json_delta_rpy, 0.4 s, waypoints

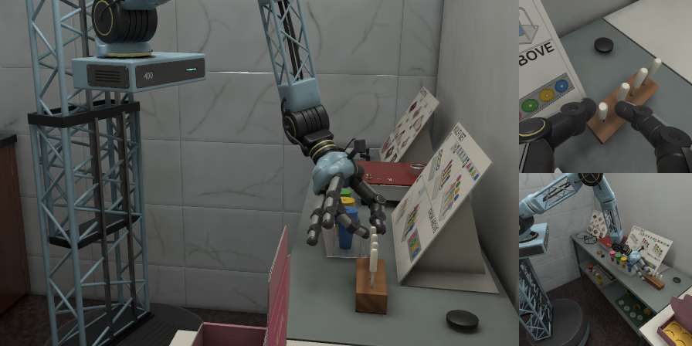R 826 -208 116, 67 -38 -64, -46 -89 4, 21, tips 0 -23 176, 30 125 157, 0 21 178, -30 125 156. Camera 1111 -1269 527, -43 86 -27, 89 45 0

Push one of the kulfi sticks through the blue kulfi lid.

{"arm": {"position": {"x": 0.9, "y": 0.6, "z": -0.2}, "grip": 0.09, "thumb": {"thumb_x": 0.0, "thumb_y": 4.0, "thumb_z": 0.0}, "index": {"index_x": 0.0, "index_y": 0.1, "index_z": -0.1}, "middle": {"middle_x": 0.0, "middle_y": -4.0, "middle_z": 0.0}, "ring": {"ring_x": 0.0, "ring_y": -0.3, "ring_z": 0.9}}}
